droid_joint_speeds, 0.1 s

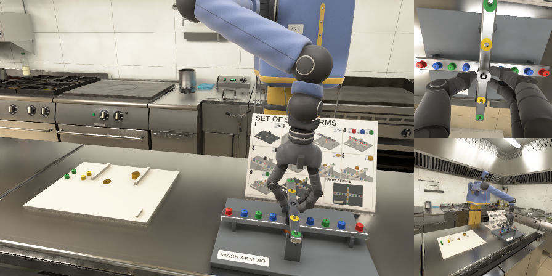R joints 93 20 -114 81 -68 6 62, 860 -85 125, -1 0 -100, 2 100 0, 23, tips 0 -24 176, 15 22 178, -15 21 178. Torso joints 899. Base. Camera 1563 -193 565, -92 -17 -36, -18 98 0

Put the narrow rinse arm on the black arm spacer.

[-0.05, -0.02, -0.01, -0.05, 0.03, -0.02, -0.03, 0.94, 0.000, 0.000, 0.000, 0.000, 0.000, 0.000, 0.000, 0.000, 0.000, 0.000, 0.000, 0.000, 0.00]
